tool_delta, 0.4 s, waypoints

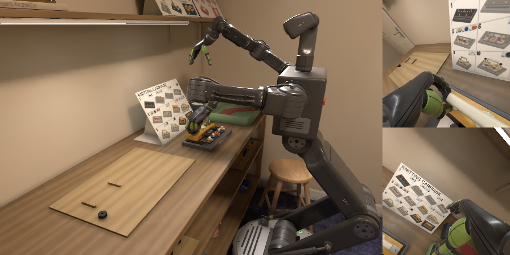R 46 190 1444, 0 100 0, -89 0 45, 96, tips 15 -12 123, 21 106 124, 4 106 125, -13 107 122, -28 104 102. L 8 494 1207, -9 98 18, 90 0 43, 19, tips 15 -30 124, 24 -64 125, 6 -65 124, -10 -40 63, -21 -39 57. Base. Camera 574, -1 37 93, 100 1 0

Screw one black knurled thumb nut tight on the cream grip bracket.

R501500500500500500500t500500500 L499499500486500566485t502483495i499507498m500506498r500500495l500499496 B500500500
